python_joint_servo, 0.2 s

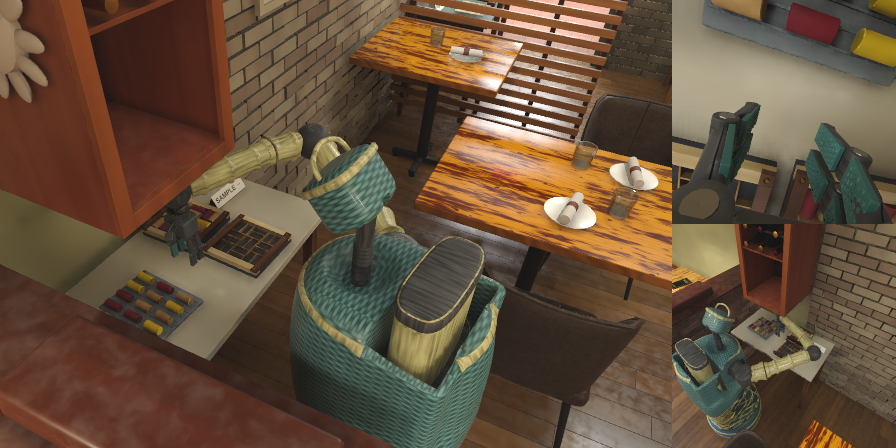R joints 100 33 89 112 -81 -92 -16, 648 -19 74, 0 -2 -100, 100 8 -1, 59. Torso joints 407. Base. Camera -338 755 1202, 40 -66 -64, -83 -55 5
arm.servo_j([1.744, 0.580, 1.551, 1.952, -1.411, -1.611, -0.281])
arm.gripper.move(0.059)
torso.move(0.407)
base.move(0.000, 0.000, 0.000)

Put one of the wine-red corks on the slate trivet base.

arm.servo_j([1.736, 0.483, 1.559, 1.917, -1.412, -1.588, -0.210])
